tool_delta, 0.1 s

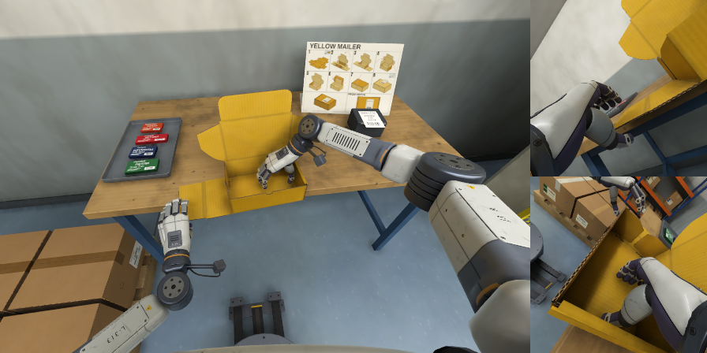R 41 564 471, -1 100 0, -97 -1 -23, 74, tips 17 2 124, 21 90 125, 4 91 125, -12 91 122, -27 91 109. L -238 564 343, -19 58 80, 13 82 -56, 62, tips 15 -8 124, 21 -85 126, 4 -86 125, -12 -86 122, -28 -88 109. Base. Head -2 49. Camera 580, 0 75 66, 100 0 0

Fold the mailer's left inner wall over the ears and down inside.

R501498511499501500497t498502501i500500500m501499501r500500500l500502500 L500494514500500500501t500500500m500500500r500499500l500500500 B500500500
